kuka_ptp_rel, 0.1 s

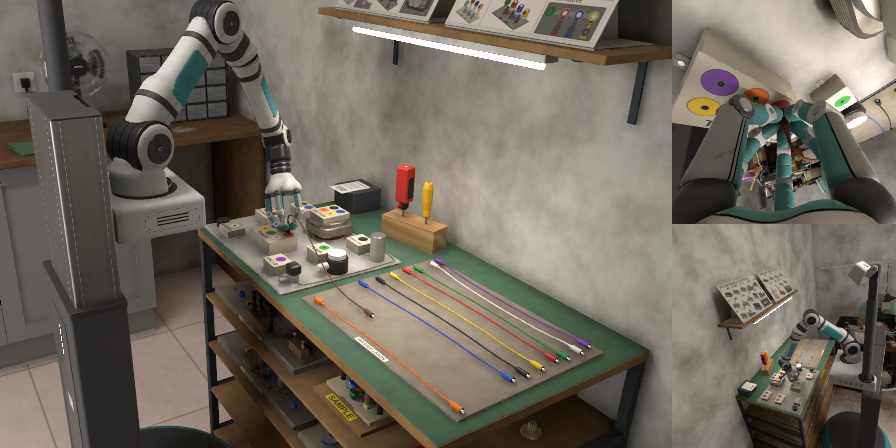R joints -24 40 111 -28 49 148, 481 93 82, -9 -44 -89, -17 -88 45, 13, tips 0 -16 142, 14 -5 146, 9 10 144, -8 11 144, -14 -4 146. Torso joints 750. Base. Camera -353 -1459 817, 50 78 -38, 85 -53 2

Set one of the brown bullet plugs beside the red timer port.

PTP_REL {A1 0.32, A2 -1.67, A3 0.59, A4 0.27, A5 0.87, A6 -0.85}
GRIP(11.4)
